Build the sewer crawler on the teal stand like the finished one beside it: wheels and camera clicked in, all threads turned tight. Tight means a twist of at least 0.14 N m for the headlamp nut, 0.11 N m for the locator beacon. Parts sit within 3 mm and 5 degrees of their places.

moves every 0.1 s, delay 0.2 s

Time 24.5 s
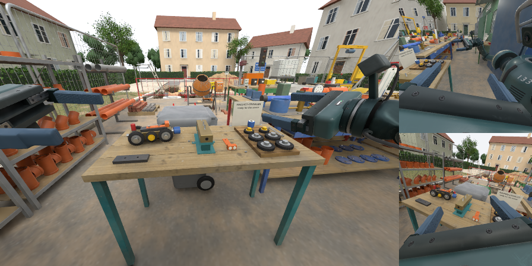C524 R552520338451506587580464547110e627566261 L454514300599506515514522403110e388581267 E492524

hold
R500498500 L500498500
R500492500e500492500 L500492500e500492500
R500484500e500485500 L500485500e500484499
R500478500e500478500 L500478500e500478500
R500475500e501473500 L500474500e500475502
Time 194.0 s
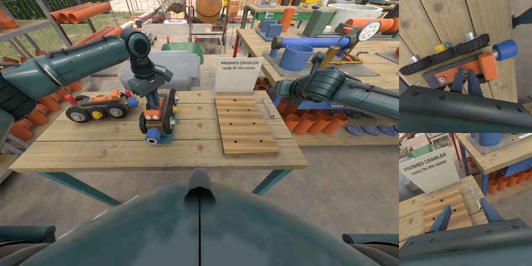C550 R578573366513557581599500484068e626541271 L455584354500600500430500429012e402537301 E500550

L500501499499559500500
L500501499499559500500
L500501499499560500500
L500501499499560501500e500498500
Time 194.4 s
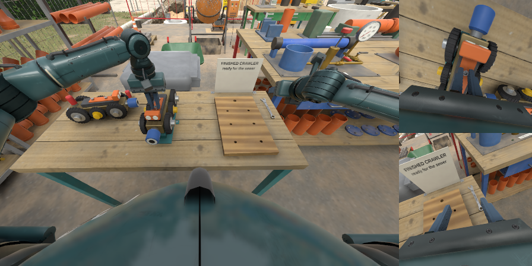C550 R578573366513557581599500484068e626541271 L455584354501600500402500521012e402537301 E500550

L500501499499559501500
L499501499499559500500
L499501499499559500500
L499501499500559501500e499497500
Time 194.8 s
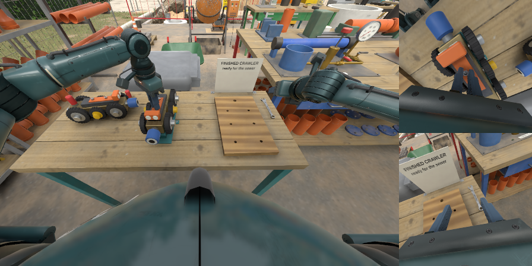C550 R578573366513557581599500484068e626541271 L455584354501600500446500584012e402537301 E500550

L499501499500559500500
L499501499499560500500
L499501499500560501500
L499501500500559501500e499498500
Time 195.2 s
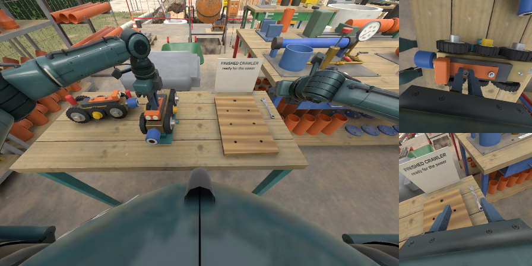C550 R578573366513557581599500484068e626541271 L455584353501600500542500591012e402537301 E500550

L499501500499559500500
L499501500499559500500
L499501500500559501500
L499501500500559500500e500498501
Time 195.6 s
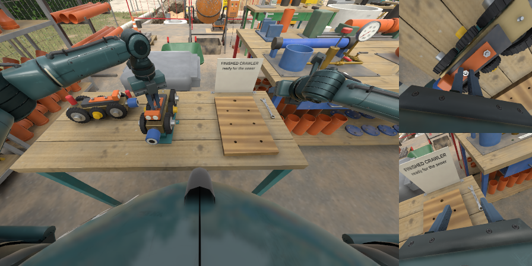C550 R578573366513557581599500484068e626541271 L455584353501600500597500525012e402537301 E500550

L500501500500560500500
L500501500500556500500
L500501500500535500500
hold
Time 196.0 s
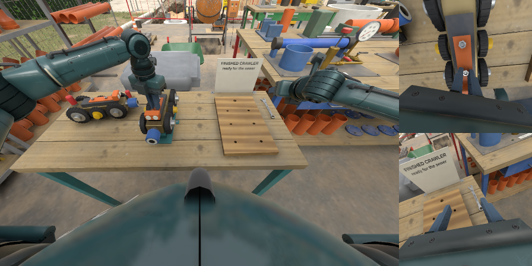C550 R578573366513557581599500484068e626541271 L455584353500600500587500451012e402537301 E500550

hold
hold
L500501500500500500510
L500501500500500500509
L500501500
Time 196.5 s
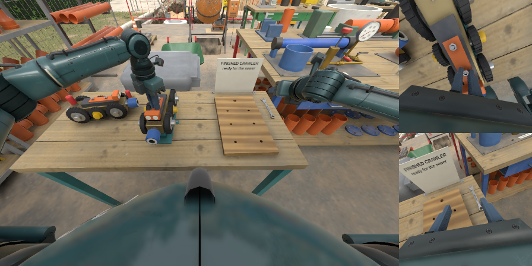C550 R578573366513557581599500484068e626541271 L455584353500600500581500442012e402537301 E500550

hold
L500499500500487500500
L500498500500463500500e500497501
L500498500500447500500
